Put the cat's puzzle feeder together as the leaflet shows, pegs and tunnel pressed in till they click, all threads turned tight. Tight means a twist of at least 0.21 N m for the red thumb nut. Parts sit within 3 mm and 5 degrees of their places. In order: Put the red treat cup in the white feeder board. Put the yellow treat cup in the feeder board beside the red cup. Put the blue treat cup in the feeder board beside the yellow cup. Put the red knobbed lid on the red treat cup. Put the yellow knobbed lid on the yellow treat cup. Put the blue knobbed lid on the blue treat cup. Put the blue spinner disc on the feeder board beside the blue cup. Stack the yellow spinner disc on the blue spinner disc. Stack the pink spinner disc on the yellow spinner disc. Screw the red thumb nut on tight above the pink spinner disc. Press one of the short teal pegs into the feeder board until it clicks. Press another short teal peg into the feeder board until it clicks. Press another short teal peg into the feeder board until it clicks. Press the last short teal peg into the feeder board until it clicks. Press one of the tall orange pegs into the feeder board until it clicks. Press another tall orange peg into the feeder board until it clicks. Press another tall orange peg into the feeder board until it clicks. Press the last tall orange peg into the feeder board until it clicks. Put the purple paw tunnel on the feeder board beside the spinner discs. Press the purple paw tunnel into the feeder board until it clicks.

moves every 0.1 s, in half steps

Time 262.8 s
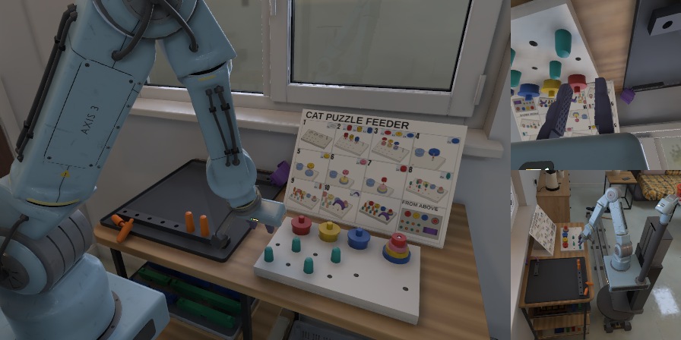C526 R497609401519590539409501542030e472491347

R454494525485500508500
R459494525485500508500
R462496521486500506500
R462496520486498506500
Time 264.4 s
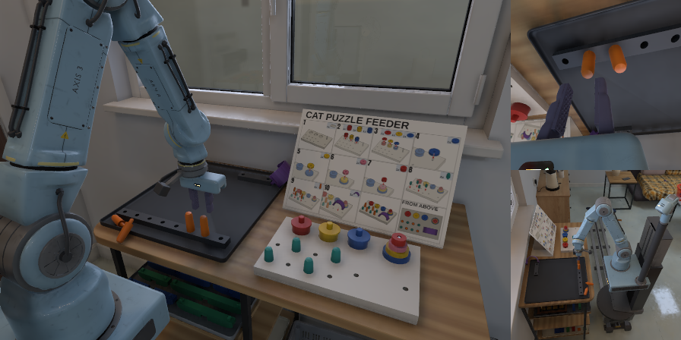C526 R462609421501600500409501542030e440486389

R498502499
hold
hold
R500508500
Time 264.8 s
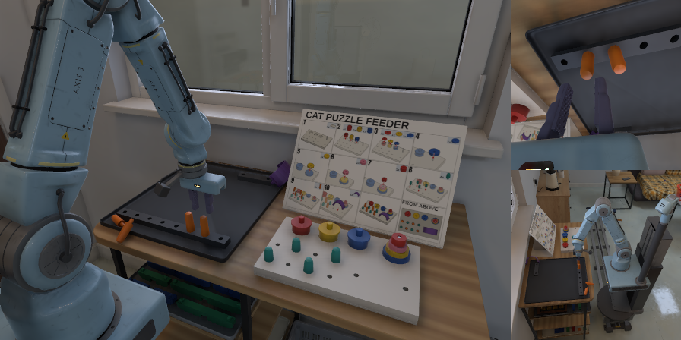C526 R462609421500600500409500542030e440486389

R500520500
R501534503
R501544503501500498500
R499544502
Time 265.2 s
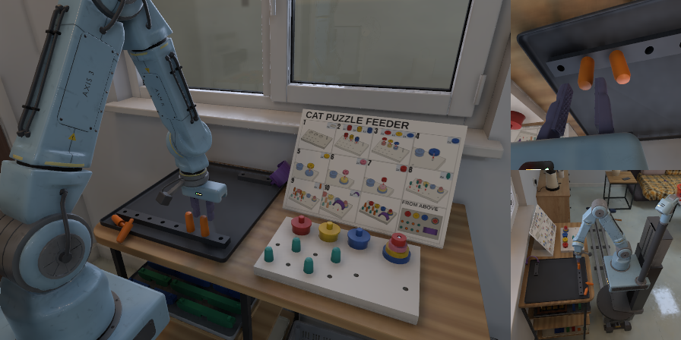C526 R462616421501600500409501542030e443490395

R498536499
R503524499
R507512498
R505504497
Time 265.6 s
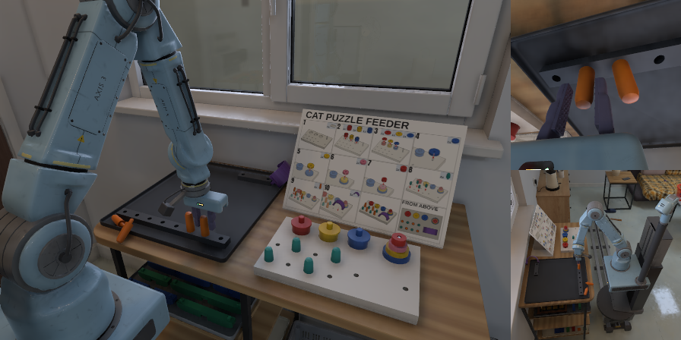C526 R462622421501600500409501542030e446494399

hold
hold
R502500501500500500470
hold
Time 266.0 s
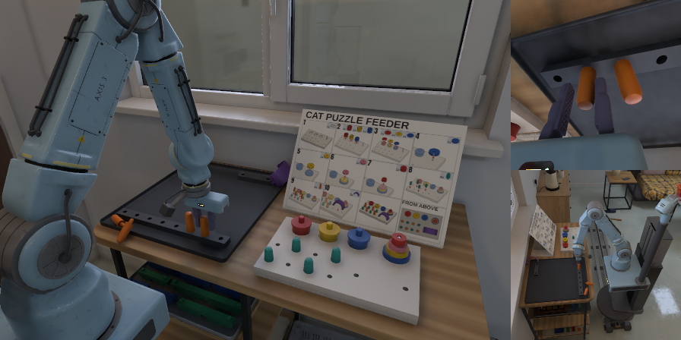C526 R463622421501600500409501542024e447494399

hold
hold
hold
hold
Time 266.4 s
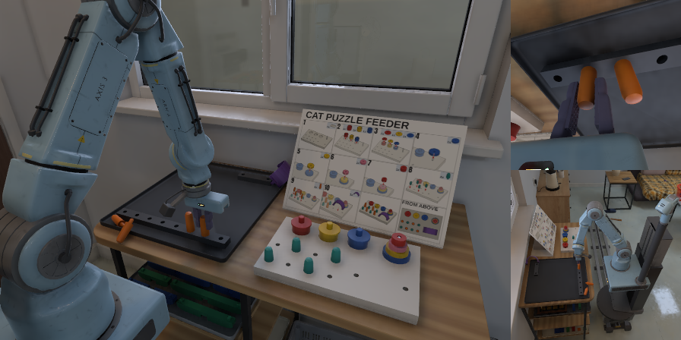C526 R463622421501600500409501542019e447494399

hold
hold
R500486500
R500470500
R505452497
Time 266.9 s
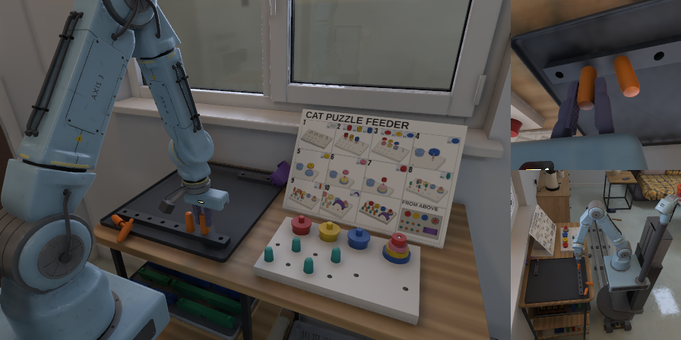C526 R463619421501600500409501542018e445492397

R516442497
R539448489
R562462482
R581474475
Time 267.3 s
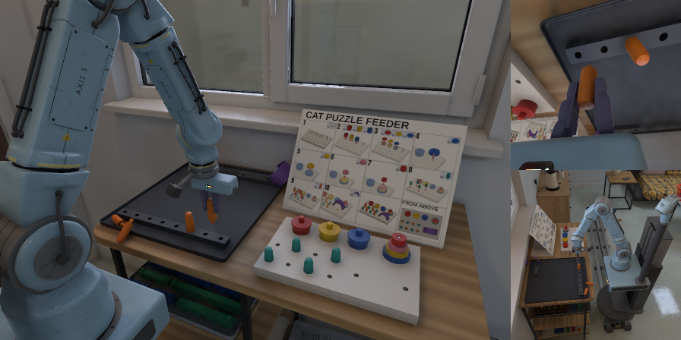C526 R471608418501600500409501542018e444486387

R589480471
R593492473
R593502473
R591512472
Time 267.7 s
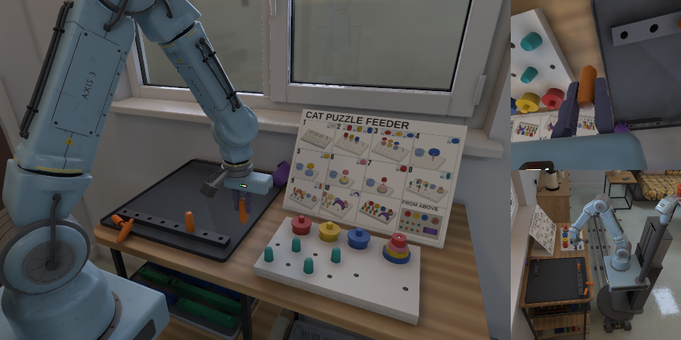C526 R491605412501600500409501542018e454488383

R588522473500500500500
R572530479
R551532485
R528530492
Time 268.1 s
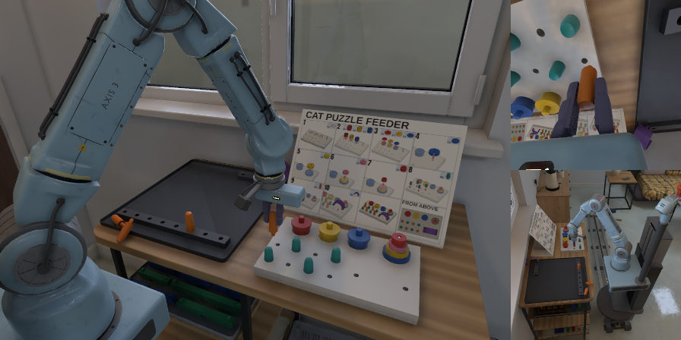C526 R507611407500600500409501542018e466494383

R509528497
R501518498
hold
hold
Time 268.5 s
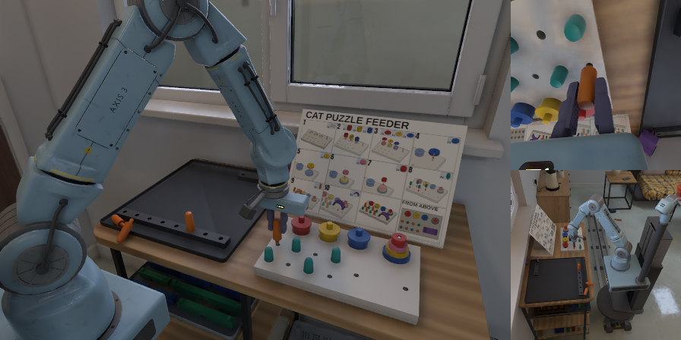C526 R508615407501600500409501542018e469497384

R499500502
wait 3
R502502501
R504506501501500498500
R502510501
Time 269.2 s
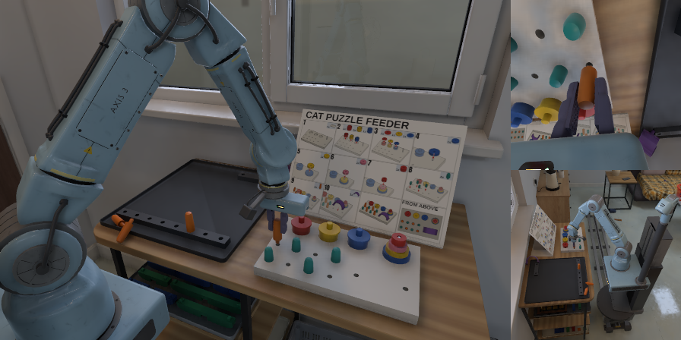C526 R509616407501600500409501542018e469497384

R500512500
R500512500
R500510500
R500512500
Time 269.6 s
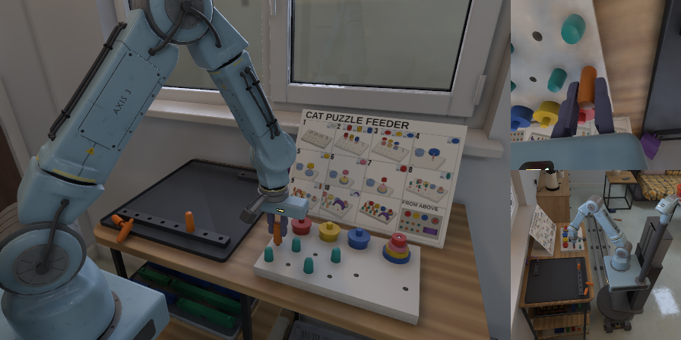C526 R509618407502600500409502542018e470498385

R500514500
R500514500
R500516500
R500518500
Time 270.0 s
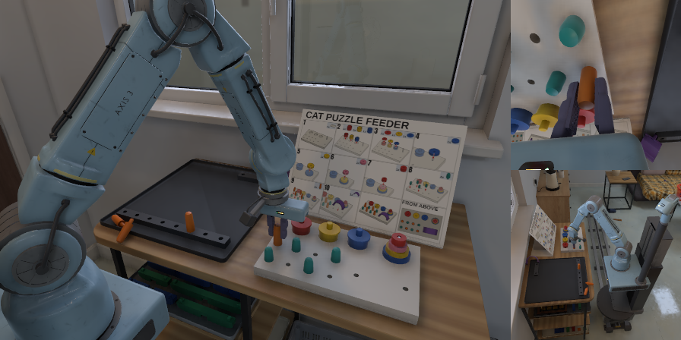C526 R509619407502600500409502542018e471499386

R500516500
hold
R500504500
R500500500
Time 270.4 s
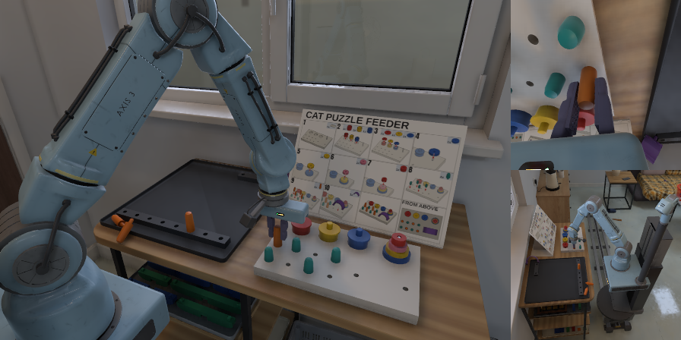C526 R509620407502600500409502542018e472500386

R500498500
hold
hold
R500498500500500500511
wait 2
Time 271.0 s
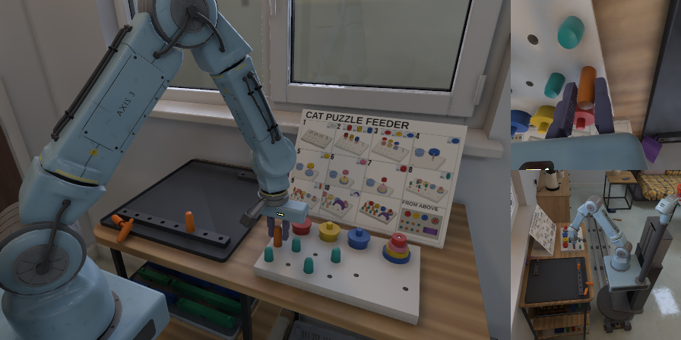C526 R508620407501600500409501542023e472499386

hold
hold
R497496501
R495490503
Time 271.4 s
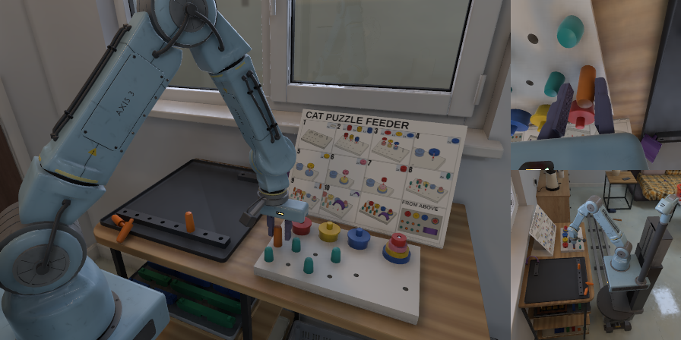C526 R508620407502600500409501542030e471499386

R497476501
R496464501
R486452504
R467452511
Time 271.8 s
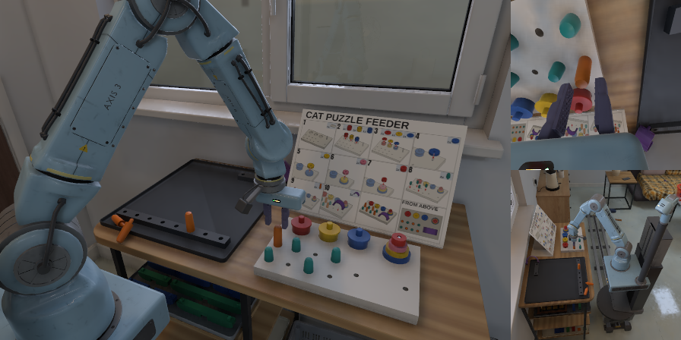C526 R506611408502600500409502542030e466495383

R441466521
R415478530
R404486532
R399488533499500502503
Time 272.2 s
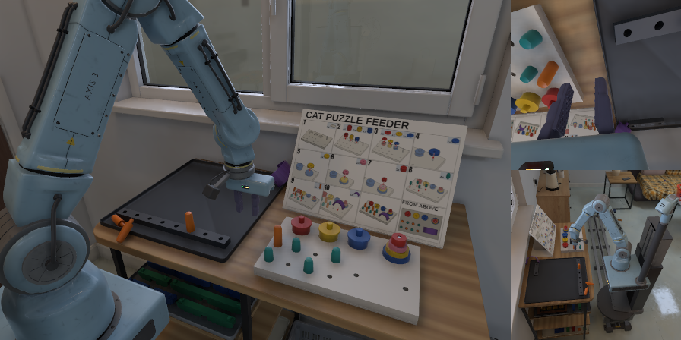C526 R490606413502600500409502542030e453488384

R397490534
R397494534
R397498533
R402502532
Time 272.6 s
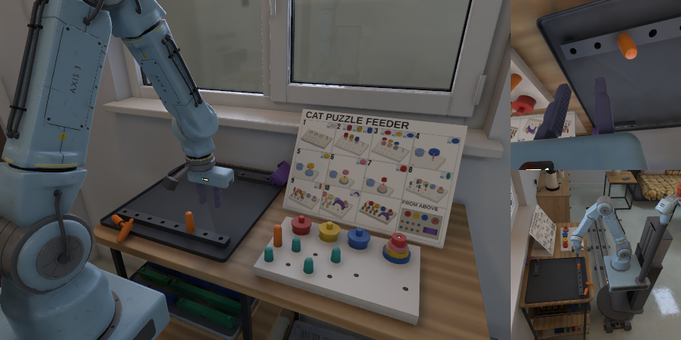C526 R464605422501600500409501542033e440485386

R413504529
R432508523
R460518513
R484522505500500500500
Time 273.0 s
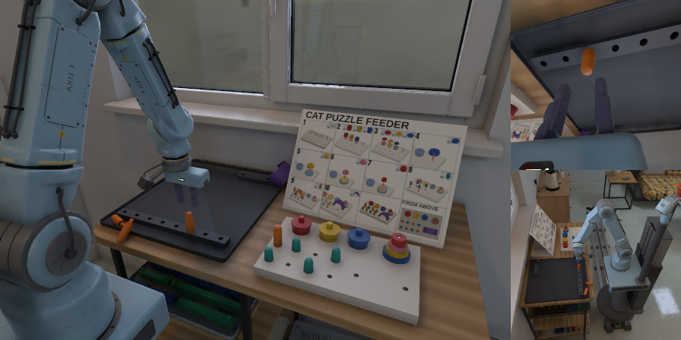C526 R452608426501600500409501542033e433485390

R497514503
hold
R500500500
hold
R501504498
